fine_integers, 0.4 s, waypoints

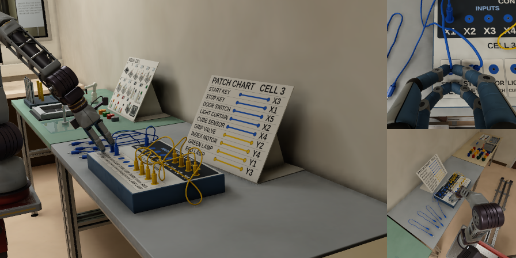R 635 -228 84, 46 0 -89, 1 -100 1, 1, tips 19 -9 146, 18 8 146, -18 5 145, -18 -6 145. Base. Camera 219 -1825 510, 41 88 -23, 90 -43 -6
63465,-22767,8361,30430,245,7496,67,1898,-871,14599,1842,796,14576,-1842,499,14544,-1842,-579,14527,0,0,0

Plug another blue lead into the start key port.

63465,-22767,7561,30535,246,7284,0,1802,212,14093,1842,-828,13857,-1842,-801,13844,-1842,821,13827,4,64,0
